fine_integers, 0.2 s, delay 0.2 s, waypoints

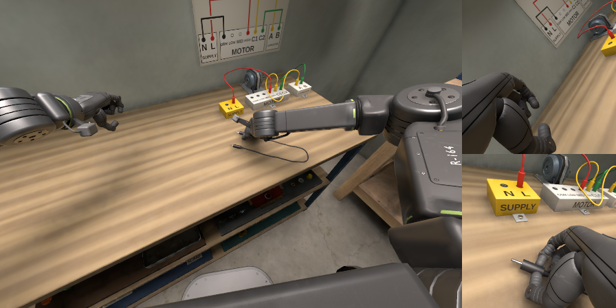R 590 -128 -1, 20 35 -92, 87 -49 0, 2, tips 15 28 89, 17 47 91, 5 37 60, -8 34 53, -18 33 48. L 531 238 165, 38 -10 -92, -89 24 -39, 14, tips 14 -21 90, 15 -58 92, 5 -37 63, -8 -33 55, -18 -33 50. Base. Head -8 50. Camera 130 -10 451, 63 -9 -77, -14 -99 0
58988,-12802,-56,-24904,-14618,-5255,156,1463,2776,8936,1688,4711,9052,527,3673,5965,-821,3407,5325,-1778,3323,4799,53139,23849,16548,-17426,22689,-4605,1359,1406,-2124,9039,1460,-5795,9183,472,-3693,6254,-841,-3341,5501,-1814,-3329,4976,0,0,0,-1384,8722

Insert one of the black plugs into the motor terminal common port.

58977,-12780,3421,-24883,-14609,-5289,47,1571,3855,8451,1760,3714,8563,531,3678,5559,-819,3406,5066,-1684,3326,4542,53138,23830,16557,-17410,22756,-4534,1369,1409,-2118,9041,1459,-5787,9186,469,-3696,6267,-842,-3342,5505,-1732,-3305,4866,8,-19,0,-1303,8722
